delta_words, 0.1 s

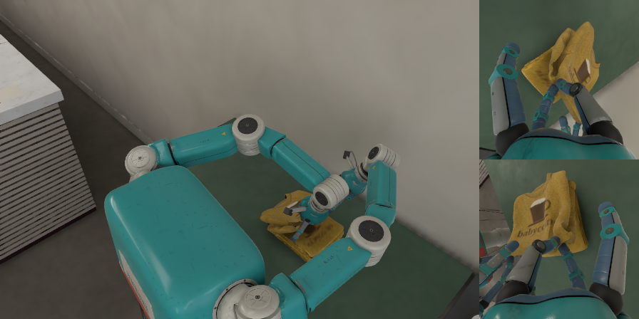R 299 945 879, -48 86 15, 77 50 -40, 0, tips 0 -7 125, 75 0 122, 0 6 124, -76 0 122. L 191 943 782, -17 92 35, -84 -32 43, 0, tips 0 3 124, 75 0 122, 0 -10 125, -76 0 122. Base. Camera 1929, -1 67 74, 100 1 0

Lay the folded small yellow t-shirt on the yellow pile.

R right 4 down 4 near 4 tipaway 0 close 1t500530477i500500499m500463467r500500500 L right 3 down 5 near 3 tipaway 0t500472477i501500500m500539465r500500500 B500500500
